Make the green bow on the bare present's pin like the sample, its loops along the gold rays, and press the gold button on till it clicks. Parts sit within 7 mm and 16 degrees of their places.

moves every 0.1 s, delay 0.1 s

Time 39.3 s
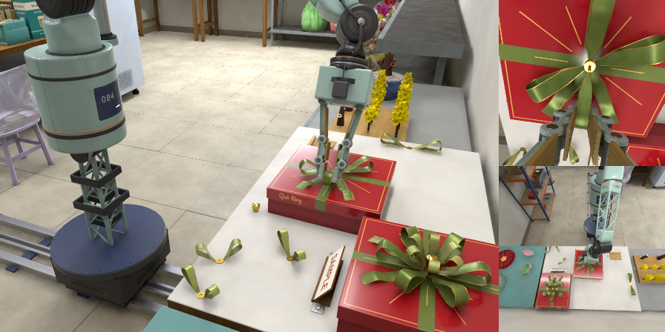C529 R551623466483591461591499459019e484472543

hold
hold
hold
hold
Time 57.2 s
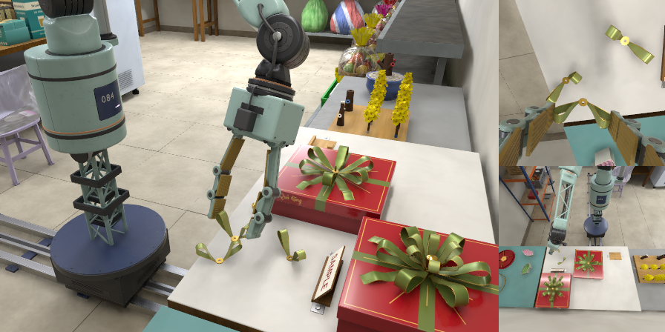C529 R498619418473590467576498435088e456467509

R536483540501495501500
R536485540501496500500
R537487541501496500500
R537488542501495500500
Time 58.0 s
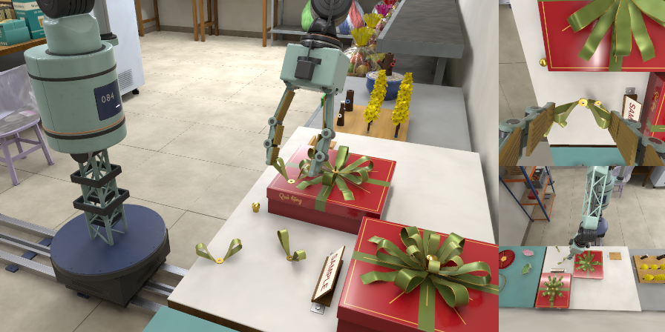C529 R529607453478590463585499447088e470457534

R538493542501495500500
R537496542501495499500
R536500541501495499500
R534505538501495500500
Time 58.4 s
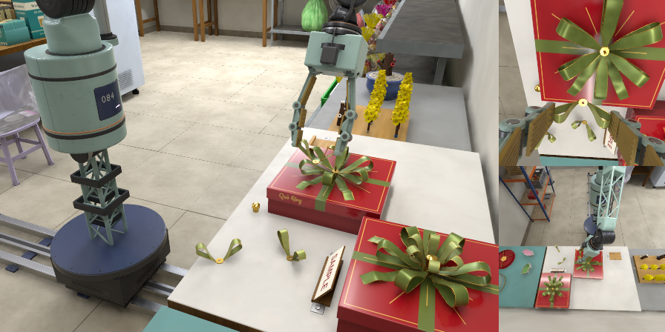C529 R545605471481590462588499453088e477457546

R528514530501496500500
R519521521500497499500
R510520510
R504514504
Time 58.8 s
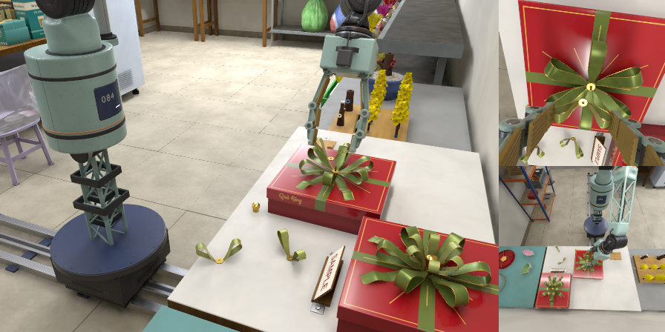C529 R555611483482590461591500458088e484462554

R500507500
hold
R500500500
hold
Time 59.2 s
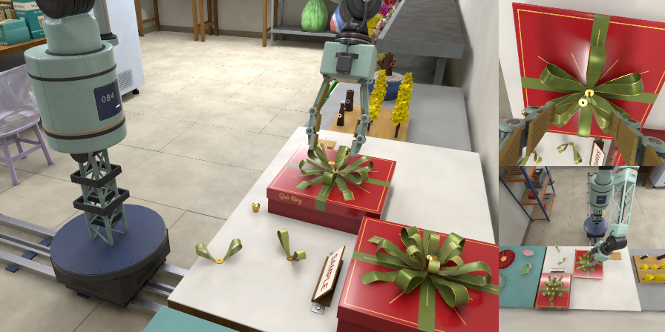C529 R555614483483590461591499458088e485464554

hold
R502500500
R505501501
R507502501
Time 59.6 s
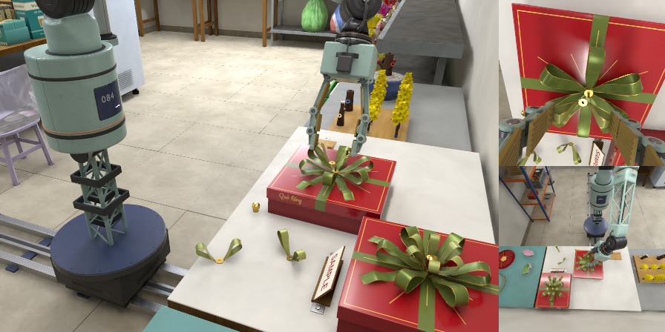C529 R556614483483590461591499458088e485464554

R507503501
R504504500
R502506500500500500500
R500508500
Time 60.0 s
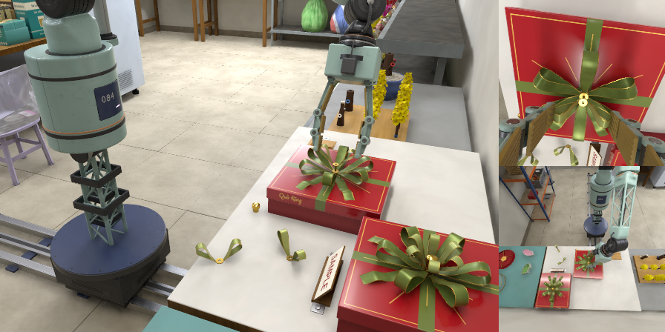C529 R558615483483590461591499458088e487467554

R500509500
R500508500
R500507500
hold
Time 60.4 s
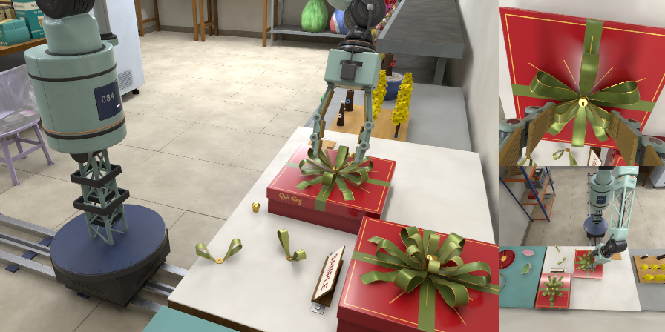C529 R559619483483590461591499458088e488469554

hold
hold
hold
R500500500500500500518
hold
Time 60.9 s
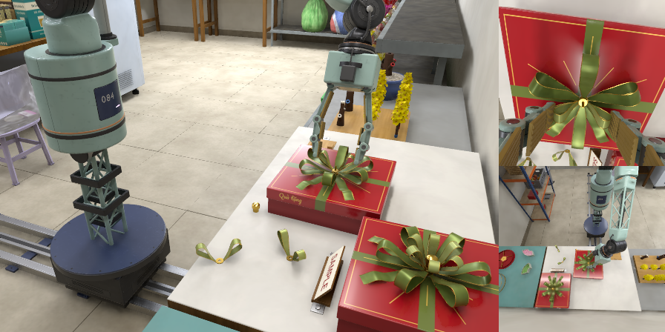C529 R558619484483590461591499458088e488469554

hold
hold
hold
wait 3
R500495499
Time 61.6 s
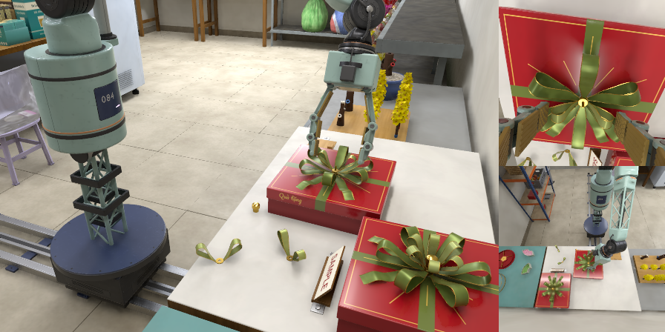C529 R558619484483590461591499458106e488469554

R500489499
R499479499
R497473499500499500500
R490470494500497500500
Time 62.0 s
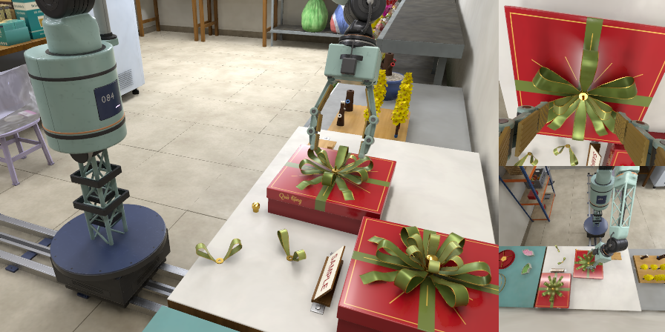C529 R558613483483590461591499458107e487466554

R481474487501495501500
R470484479501493501500
R462494474501491500504
R457501471500490500500
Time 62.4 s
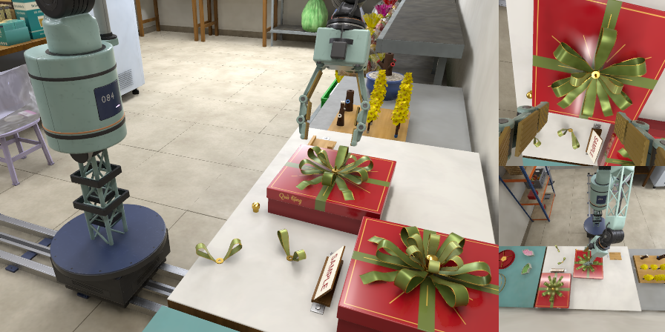C529 R549604477486590460594499466106e479455552

R457505470500490501500
R457509470500491501500
R457510470500491501500
R457512470500490501500
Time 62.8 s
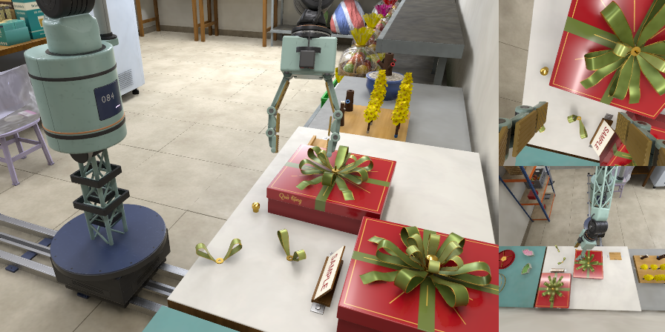C529 R531607464493590458598499481111e468446544

R458513470501490501500
R459514470501490500500
R459514470500491500500
R459516470500491500500
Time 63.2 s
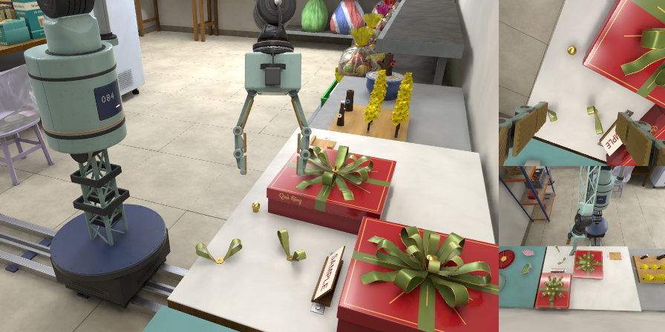C529 R513613451499591458600499496111e458443533

R460517470500490501500
R460519470500490501500
R463520470500490500500
R467523471500491500500
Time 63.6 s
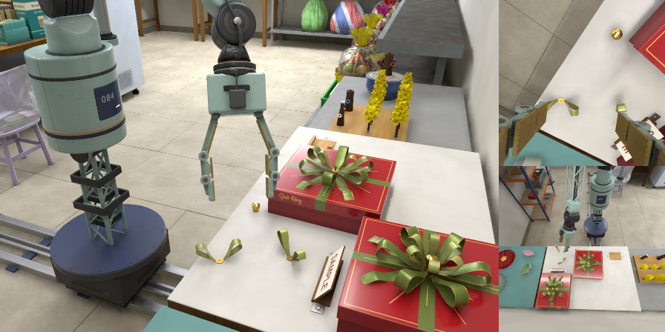C529 R497620438505591459599500511111e448444521

R472523473499492500500
R481519481499494501500
R489513488499496501500
R497505495
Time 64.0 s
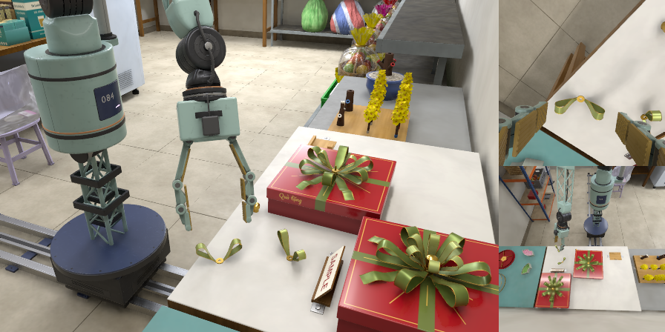C529 R486629428509591459597500522111e441449509

R499502498500500500500
hold
hold
R502506496499501500500
